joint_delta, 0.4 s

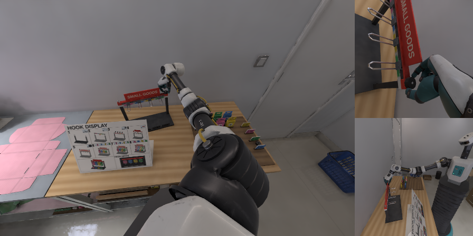R joints 42 48 58 49 -70 -45, 533 -638 239, 7 -25 -97, 97 26 0, 17, tips 15 24 124, 15 69 126, 6 44 74, -10 40 66, -21 39 59. Torso joints 449. Base. Head -56 46. Camera 38 -73 732, 39 -57 -72, -82 -57 0

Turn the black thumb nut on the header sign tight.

R477490537436512613483t504536485i506466484m500500497r500500497l501500497 E500500
